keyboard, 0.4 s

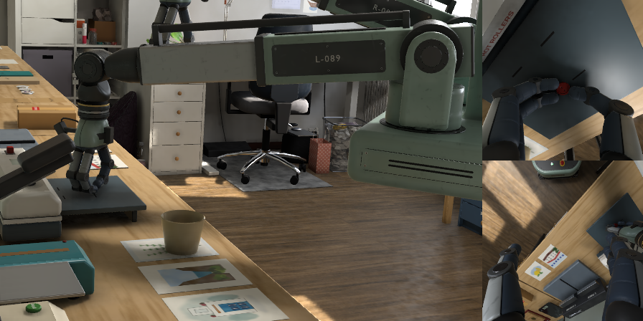R -133 180 1729, 0 100 0, -38 0 -93, 126, tips 0 -75 146, 12 74 147, -12 74 147. L -267 449 1519, 0 100 0, 38 0 93, 13, tips 0 17 130, 12 -13 131, -12 -13 131. Camera 486, 1 24 97, 100 -6 0

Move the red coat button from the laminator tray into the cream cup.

L> x13 thumb 0 1 -2 index 0 -1 -1 middle 0 -1 -2
